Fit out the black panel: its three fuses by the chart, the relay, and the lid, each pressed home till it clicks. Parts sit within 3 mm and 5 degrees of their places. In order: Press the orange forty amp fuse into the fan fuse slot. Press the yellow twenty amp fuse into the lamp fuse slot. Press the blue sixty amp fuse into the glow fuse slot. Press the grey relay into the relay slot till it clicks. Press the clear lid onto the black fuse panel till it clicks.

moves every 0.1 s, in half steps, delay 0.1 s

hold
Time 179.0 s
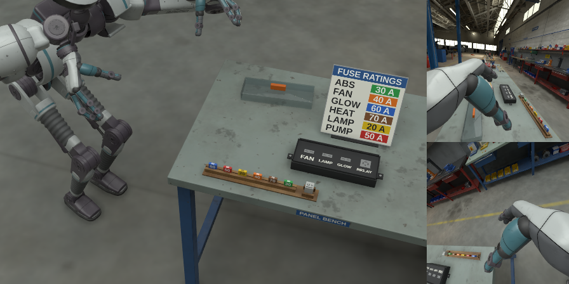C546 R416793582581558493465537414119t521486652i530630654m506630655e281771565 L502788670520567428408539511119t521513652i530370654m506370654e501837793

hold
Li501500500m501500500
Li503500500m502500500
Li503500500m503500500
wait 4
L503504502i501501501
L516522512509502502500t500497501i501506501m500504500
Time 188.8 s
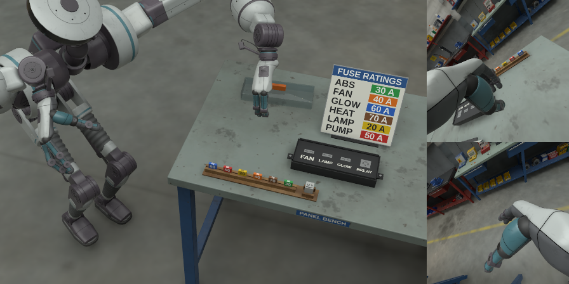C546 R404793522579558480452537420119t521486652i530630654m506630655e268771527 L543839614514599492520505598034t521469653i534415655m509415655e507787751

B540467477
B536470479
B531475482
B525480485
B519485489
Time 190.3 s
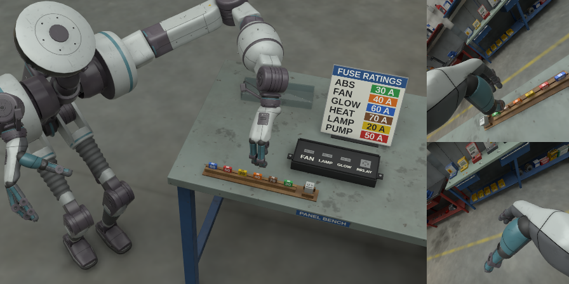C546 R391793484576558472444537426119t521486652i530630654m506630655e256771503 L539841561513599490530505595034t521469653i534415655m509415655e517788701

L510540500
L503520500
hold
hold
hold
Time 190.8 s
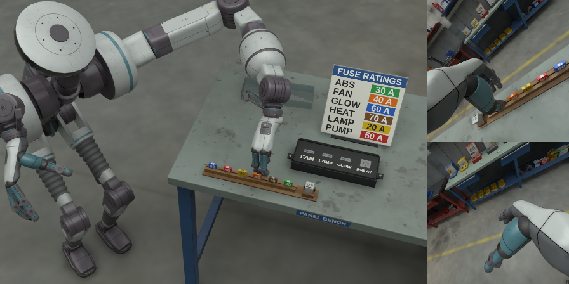C546 R391793484576558472444537426119t521486652i530630654m506630655e256771503 L541850561513599490531505595034t521469653i534415655m509415655e518790700

hold
hold
L489520502t500497500i500504500m500504500
L479542505t500495500i500505500m500506500
L477552508i500506500
L481548506t500496500i500506500m500506500
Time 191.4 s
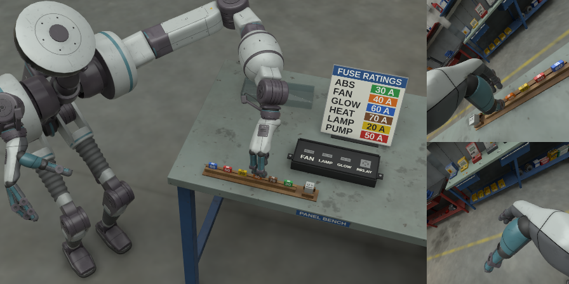C546 R391793484576558472444537426119t521486652i530630654m506630655e256771503 L539854562513599490531505595028t521467653i534418655m509419655e518791701

L488536503t500497500i500506500m500506500
L493524502t500496500i500506500m500506500
L497512500t500496500i500506500m500506500
Lt500496500i500506500m500506500
Lt500496500i500506499m500506499
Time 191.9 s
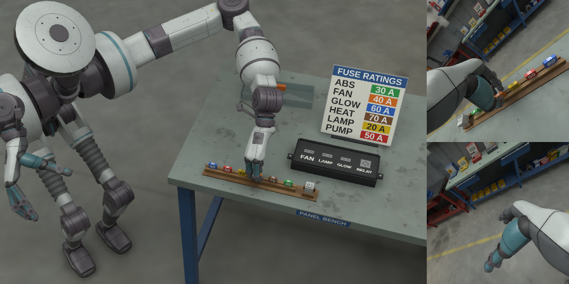C546 R391793484576558472444537426119t521486652i530630654m506630655e256771503 L536862563513599490531505595013t521461653i534427655m509428655e518794702

Lt500496500i500506499m500506499
Lt500499500i500501500m500501500
Lt501491497i499503499m500503498
Lt502483494i498507497m499507496
Lt502478492i497510496m499510495
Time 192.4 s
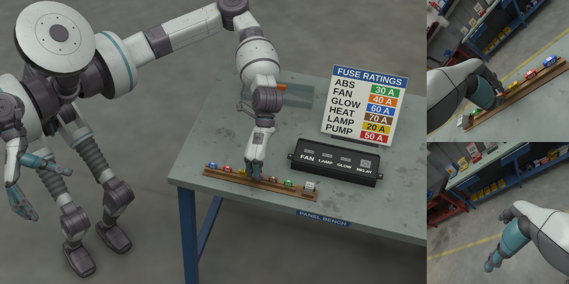C546 R391793484576558472444537426119t521486652i530630654m506630655e256771503 L536862563513599490531505595006t522458653i534432655m509432655e518794702

Lt502480493m499510495
L500500503t502480493i498511496m499511495
hold
Li498511496
hold
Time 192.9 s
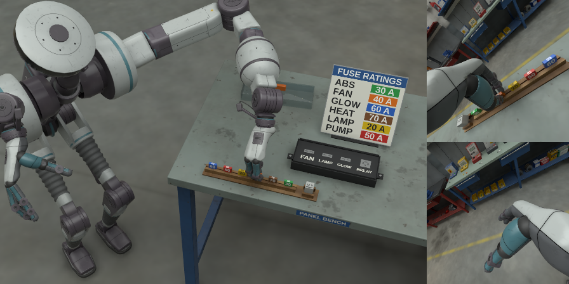C546 R391793484576558472444537426119t521486652i530630654m506630655e256771503 L536862563513599490531505595004t521456652i534433655m509433654e518794702

hold
L500492500
L500480500
L502464501
L508450503
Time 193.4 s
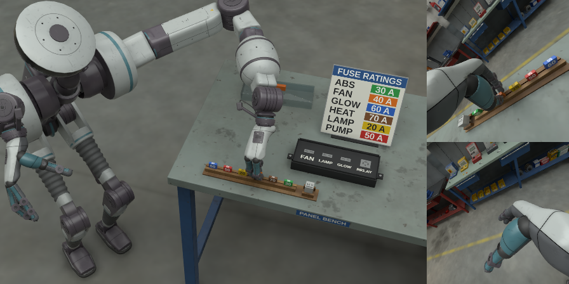C546 R391793484576558472444537426119t521486652i530630654m506630655e256771503 L536861563513599490531505595004t521457653i534433655m509433654e517794702

L525440513502500501500
L547438524
L567458537
L580480544
L586496549
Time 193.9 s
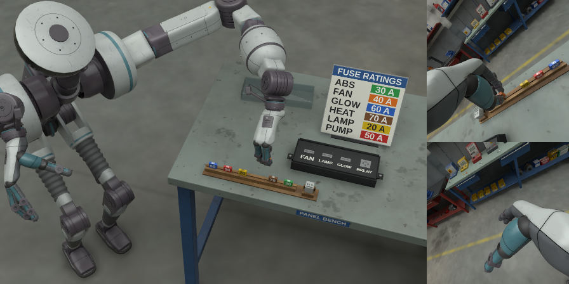C546 R391793484576558472445537426119t521486652i530630654m506630655e256771503 L545847568513599490531505595004t521457653i534433655m509433654e516793705

L586502549
L586502549
L584500547
L586502549
L583508546
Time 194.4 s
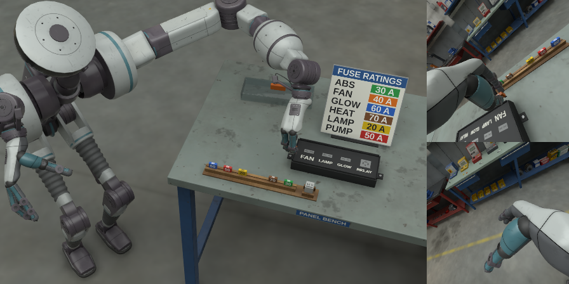C546 R391793484576558472444537426119t521486652i530630654m506630655e256771503 L567846581513599490531506595004t521457653i534433655m509433654e516796707

L567516537
L547522527
L525526513
L509522504
L500512500
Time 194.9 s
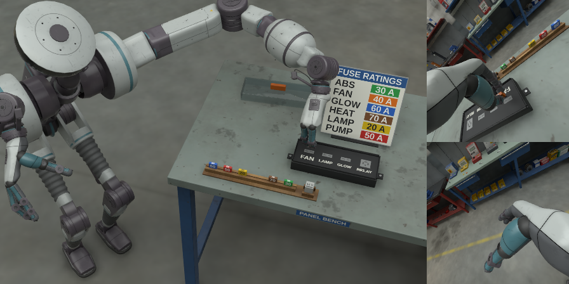C546 R391793484576558472444537426119t521486652i530630654m506630655e256771503 L583850589513599490531506595004t521457653i534433655m509433654e517797705

hold
hold
hold
L496508499503504500500
L493516500504506498500
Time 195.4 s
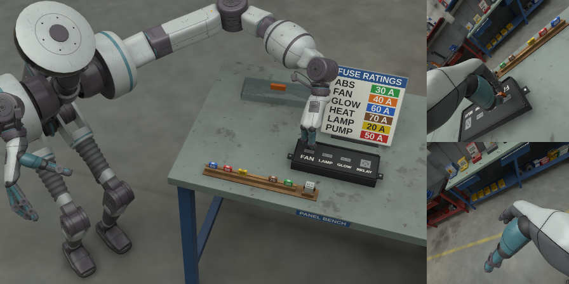C546 R391793484576558472444537426119t521486652i530630654m506630655e256771503 L583852589513599490531505595004t521457653i534433655m509433654e517797705

L495516496
L500512497
L500506497500498500500
L500504497500496500500
L502504501500502500500
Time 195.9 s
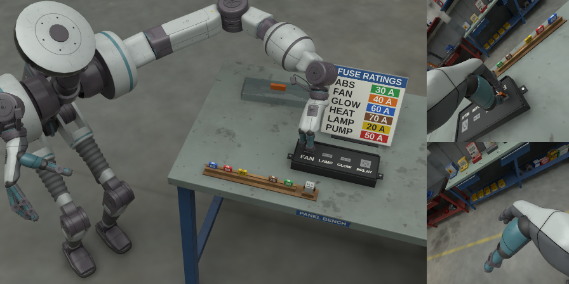C546 R391793484576558472444537426119t521486652i530630654m506630655e256771503 L582855589514599492533503594004t521457652i534433655m509433654e517797704

L501504506500510500500
L500506503500506500500
L500508500500498500500
L500508500
L500506500
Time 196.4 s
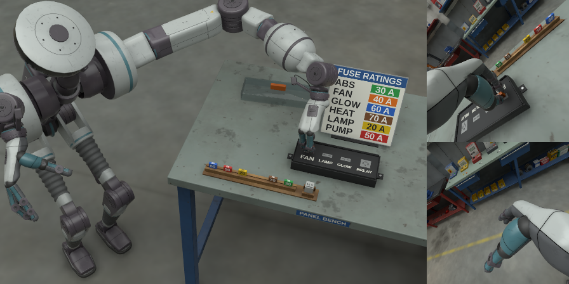C546 R391793484576558472444537426119t521486652i530630654m506630655e256771503 L582856589514599492535503594003t522457652i534432655m509433654e517797704

hold
hold
L502516501t503472489i497515494m499513493
L502526501t503470488i496516493m499514492
L503530500t503469487
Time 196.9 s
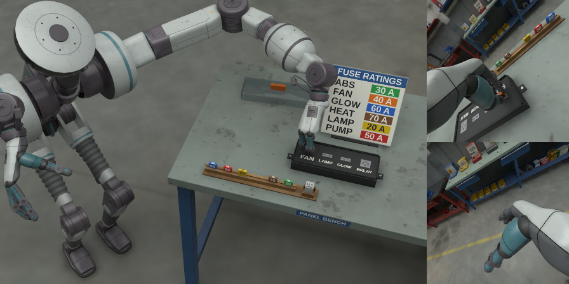C546 R391793484576558472444537426119t521486652i530630654m506630655e256771503 L582857589514599491535503594003t522456652i534433655m509433654e517797704

L503528500i496516493
L503528500
L504530501
hold
L503528500
L503518500
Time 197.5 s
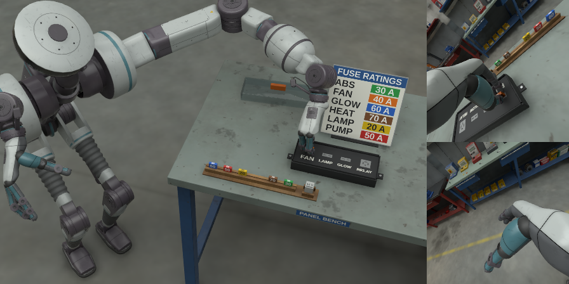C546 R390792485576558472445537426119t521486652i530630654m506630655e256771503 L582858589515599491535503594003t521456652i533433654m509434654e518798704

L502510501
L500504500e499508504
L500500500
hold
hold
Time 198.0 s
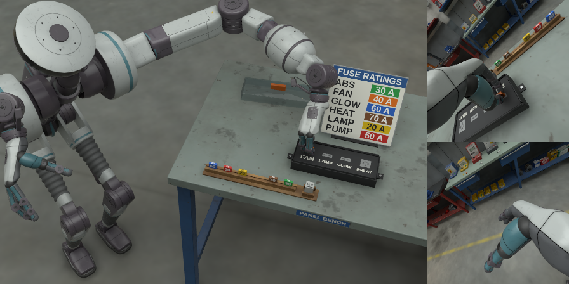C546 R391793484576558472444537426119t521486652i530630654m506630655e256771503 L582858589514599492535503594003t521456652i533433654m509434654e518798704

L500502500t503476491i498512495m499511494
L500504500t501492498i499504499m499504499
Lt500501500i500499500m499500500
Lm500499500
L500502500i500499500
L500500500t500500499i500499500m500499500
L500496500t500502500i500497500m500497500
L500488500t500506500i500491499m500490499
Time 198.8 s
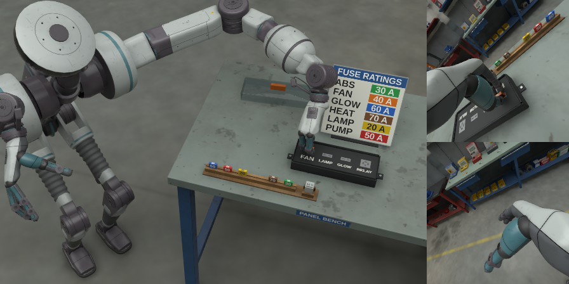C546 R391793484576558472444537426119t521486652i530630654m506630655e256771503 L582858589514599492535503594008t521459653i533431655m509432654e518798704

L496470499t500510501i500488500m500487500
L486456495t500511500i500487500m500487500
L459452482500498500500t500507501
L429460468t500502500
L411476462500498500500t500499500
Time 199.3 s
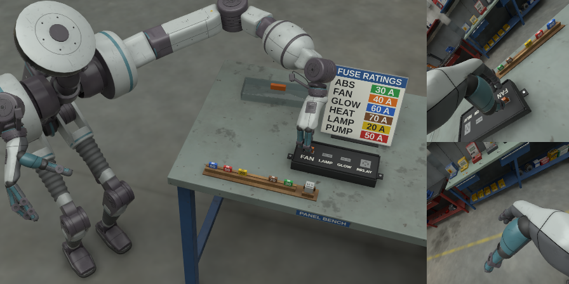C546 R391793484576558472444537426119t521486652i530630654m506630655e256771503 L578850587514599492534503594034t521470653i533416654m509416654e517797706

L405490460497498500500
L404500459
L404502459
L404500459499498502500
L404500459
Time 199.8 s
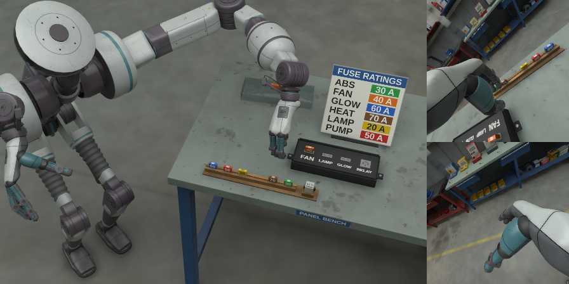C546 R391793484576558472444537426119t521486652i530630654m506630655e256771503 L554847577514599491533504594034t521470653i533415654m509415654e515797709

L404500459496498502500
L410502461
L433510473
L460514483
L485510494
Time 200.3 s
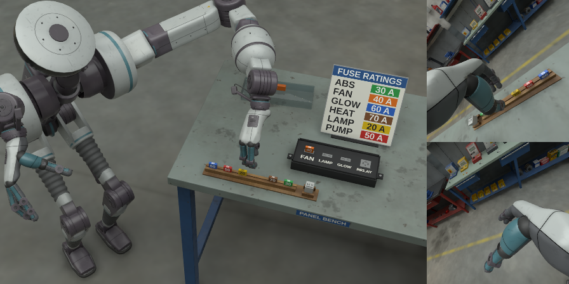C546 R391793484576558472444537426119t521486652i530630654m506630655e256770503 L530848567514599490531505595034t521470653i533415654m509415654e515794708

hold
L500500500
hold
hold
hold
L490524503t500497500i501503500m500503500
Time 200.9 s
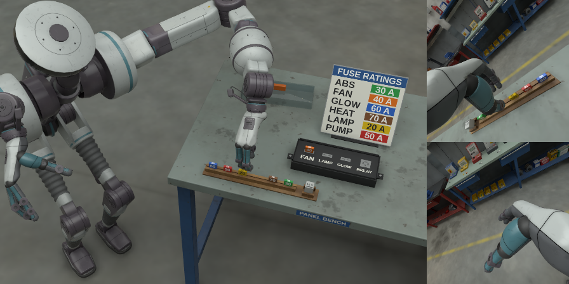C546 R391793484576558472444537426119t521486652i530630654m506630655e256771503 L528849566513599490531505595034t521470653i533415654m509415654e515794708

L479546505t500496500i501504500m500504500
L475556507t500496500i500504500m500504500
L481548506t500496500i500504500m500504500e500518507
L488536503t500497500i500504500m500504500e502518501
L494524501t500497500i500504500m500504500
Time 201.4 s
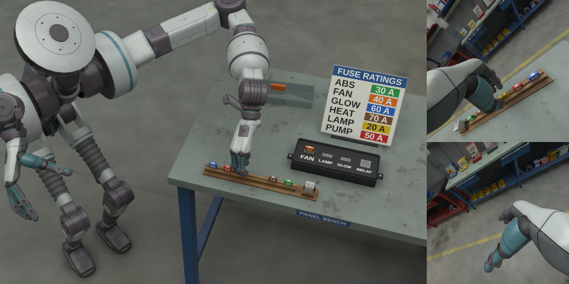C546 R391793484576558472444537426119t521486652i530630654m506630655e256771503 L524859567513599490531505595025t521465653i534419654m509420654e515797709

L497514500t500497500i500505500m500504500
Lt500496500i500505500m500504500
Li500505500m500504500
Lt500496500i500505500m500504500
Lt500496500i500505500m500504500
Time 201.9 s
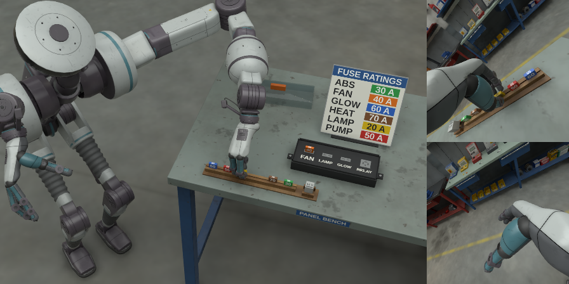C546 R391793484576558472444537426119t521486652i530630654m506630655e256771503 L523863568513599490531505595013t522460653i534427655m509426654e515799709

Lt500496500i500505500m500504500
Lt500496500i500505500m500505500
L500498500t500499500i499501500m500501500
L502490501t501490497i498505498m499503498
L502478501t502481493i498508496m499506496
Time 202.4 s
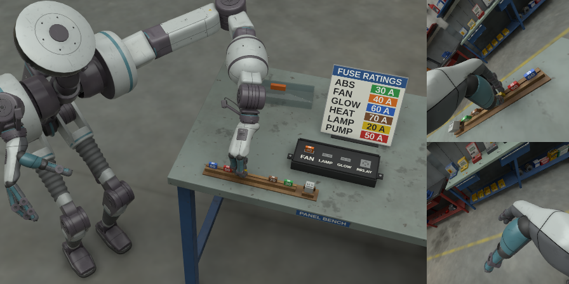C546 R391793484576558472444537426119t521486652i530630654m506630655e256771503 L523863568513599490531505595006t522458654i534431655m509431655e515798709

L503462500t502478492i498511495m499509495
L509446502
L532434507i498512496m499510496
L558436513502500501500
L581460518
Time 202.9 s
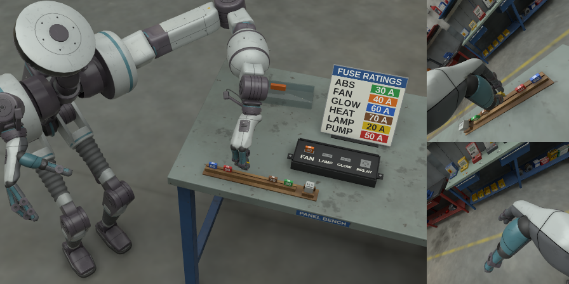C546 R391793484576558472444537426119t521486652i530630654m506630655e256771503 L526851568513599490531505595004t522455653i534432655m509431654e515797710

L593486522
L601498525
L601500525
L599502524
L599502524
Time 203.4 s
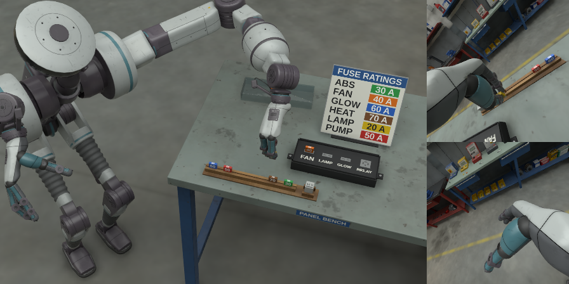C546 R391793484576558472444537426119t521486652i530630654m506630655e256771503 L550846574512599490531506595004t521455653i534432655m509431654e515796708

L599502524
L601500522e513492470
L599502524e515496466
L599504524
L599506524
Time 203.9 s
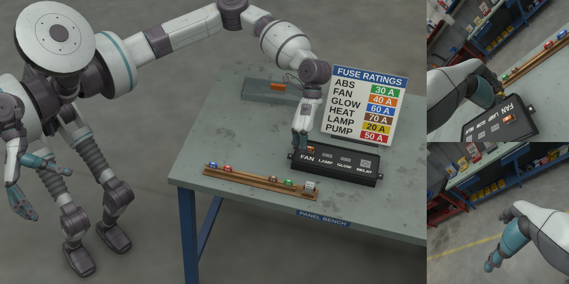C546 R391793484576558472444537426119t521486652i530630654m506630655e256771503 L576846580512599490532506595004t521455653i534432655m509431654e518794701

L592512523
L569524518
L542532511
L519530504
L504520501
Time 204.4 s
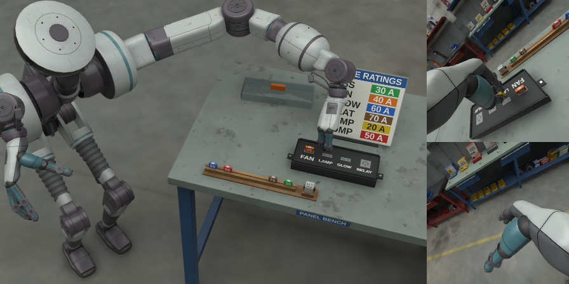C546 R391793484576558472444537426119t521486652i530630654m506630655e256770503 L597850585513599490531506595004t521455653i534432655m509431654e522793691

hold
hold
L500500500
hold
L500502500502498501500
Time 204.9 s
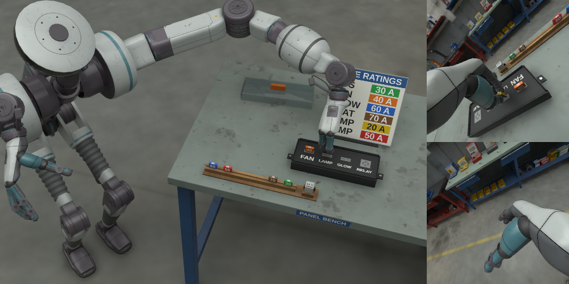C546 R391793484576558472444537426119t521486652i530630654m506630655e256770503 L597853585513599490531505595004t521455653i534432655m509431654e522794691

L498504499504496501500
L498508496504494501500
L501510496
L501508496500496500500
L500506497500496500500
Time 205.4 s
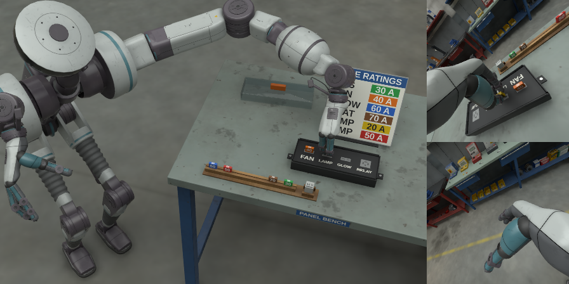C546 R391793484576558472444537426119t521486652i530630654m506630655e256770503 L597855584513599493528503596004t521455653i534432655m509431654e522794690

L498504499
L500504503500504500500
L501506506500508500500
L500508503500504500500
L500510500500498500500
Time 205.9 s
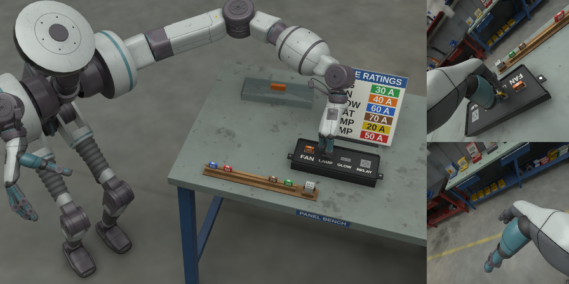C546 R391793484576558472444537426119t521486652i530630654m506630655e256770503 L597855584513599493530503595003t521455653i534432655m509431654e522794690

L500510500500496500500
hold
hold
L502518501t503476491i496514494m499512494
L502526501t504470487i496517492m499515492
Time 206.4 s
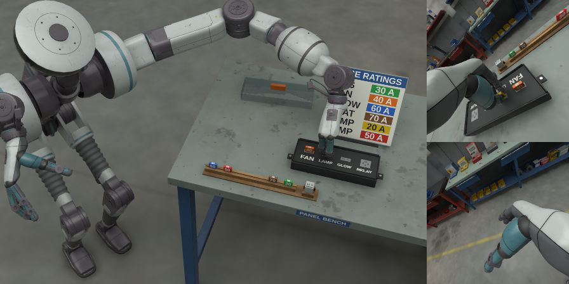C546 R391793484576558472444537426119t521486652i530630654m506630655e256770503 L597856584513599493528503596003t521455653i534432655m509431654e522794691

L503530502t504469487
L504532501
L504530501t504469487
L504530501i495515493
hold
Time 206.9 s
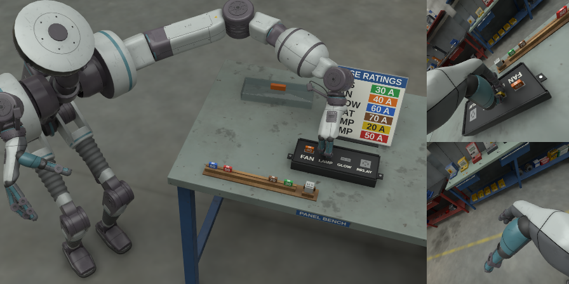C546 R390792485576558472445537426119t521486652i530630654m506630655e256770503 L597858584514599492528504596003t522455653i535433654m511432653e522795691

L504528501
L503518500
L502510501
L502504501
L502500501
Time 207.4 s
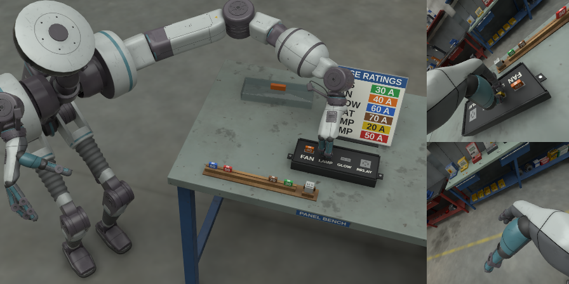C546 R391793484576558472444537426119t521486652i530630654m506630655e256771503 L597858584513599493528503596003t521455653i533432654m511432653e522795691

L500500500
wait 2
L500502500t502483494i499508497m498507497
L500504500t500501500i500501500m500501500
Li500499500m500499500
hold
L502502501t500500499i500499500m500499500
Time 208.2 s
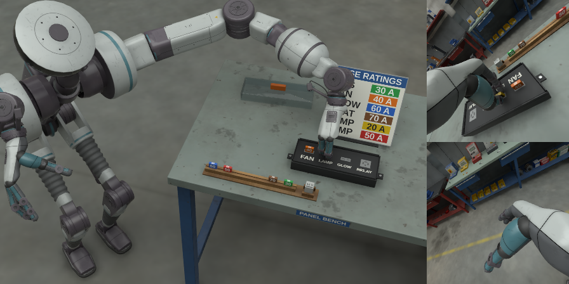C546 R391793484576558472444537426119t521486652i530630654m506630655e256770503 L597858584513599493528503596007t521458653i533431654m510430654e522795691

Li500499500m500499500
L500494500t500504500i500495500m501495500
L500488500t500509501i500489500m500489500
L496470499t500511501i500487500m499487500
L487456498i500489500m498490500
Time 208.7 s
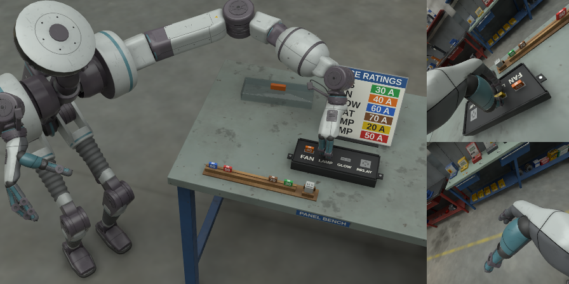C546 R391793484576558472444537426119t521486652i530630654m506630655e256770503 L597856584513599493528503596021t521463653i533423654m511422654e522794691

L455452494
L420460491i500498500
L400474488500502500500
L394488489
L392500488499502502500
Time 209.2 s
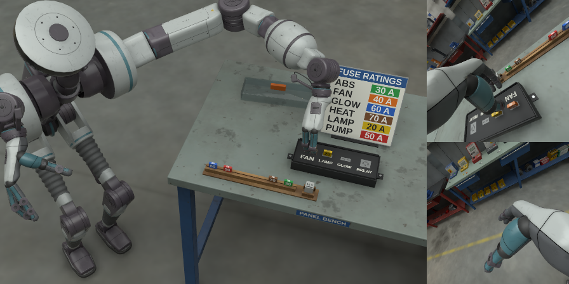C546 R391793484576558472445537426119t521486652i530630654m506630655e256770503 L580847582514599493528503596034t521469653i533415654m509415654e519793700

L393500486
L392500488499502502500
L392498488
L392498488499502502500
L394498489
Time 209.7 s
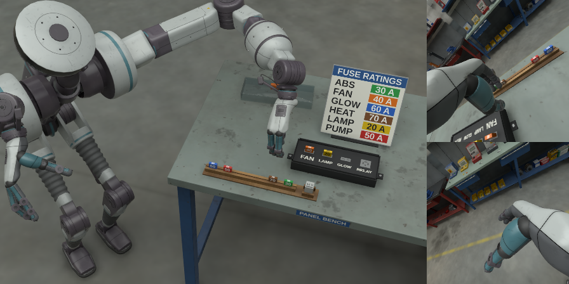C546 R391793484576558472444537426119t521486652i530630654m506630655e256770503 L551847579514599492529503596034t521469653i533415654m509414654e514799712

L393500490499502502500
L392500488
L392500488497502500500
L394500489
L394502489
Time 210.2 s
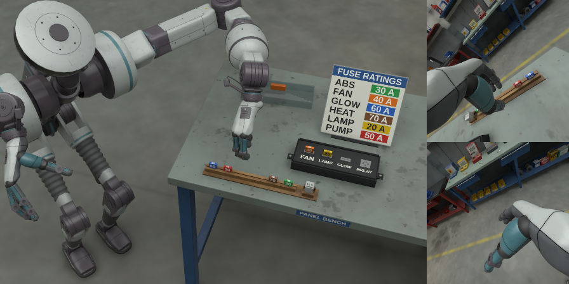C546 R391793484576558472444537426119t521486652i530630654m506630655e256770503 L523847577514599491530504595034t521469653i533415654m509414654e512803717

L398504490
L426512493499502502500
L459516495
L485512497
hold
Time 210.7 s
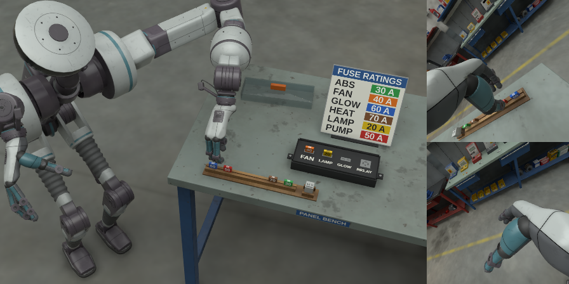C546 R391793484576558472444537426119t521486652i530630654m506630655e256770503 L504849575514599491531505595034t521469653i533415654m509414654e511802717

hold
hold
L488522503t500497500i500501500m500501500
L475544507t500494500i500504500m500504500
L472554507
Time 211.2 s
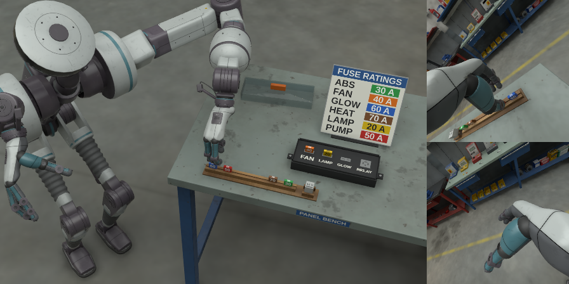C546 R391793484576558472444537426119t521486652i530630654m506630655e256770503 L502853575513599491531505595033t521468653i533415654m509415654e511803717

L478548506499502502500t500495500i500504500m500504500
L485536504t500496500i500504500m500504500
L492526501t500496500i500504500m500504500
Lt500496500i500504500m500504500
L500504500t500496500i500504500m500504500
